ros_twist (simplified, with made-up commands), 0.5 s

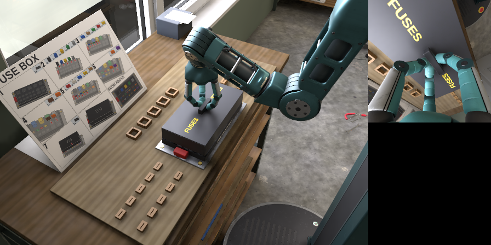R 399 -64 99, -7 4 -100, -30 95 6, 7, tips 0 -7 151, 18 11 153, -6 4 148. Base. Camera 192 638 756, 25 -66 -71, -94 -35 -1

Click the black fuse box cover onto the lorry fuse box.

twist: {linear: {x: 0.000, y: 0.000, z: -0.018}, angular: {x: 0.00, y: 0.00, z: 0.00}}
gripper: {position: 0.014}
thumb: {thumb_x: 0.000, thumb_y: 0.000, thumb_z: 0.000}
index: {index_x: 0.000, index_y: 0.000, index_z: 0.000}
middle: {middle_x: 0.000, middle_y: 0.000, middle_z: 0.000}
cmd_vel: {linear: {x: 0.000, y: 0.000}, angular: {z: 0.000}}
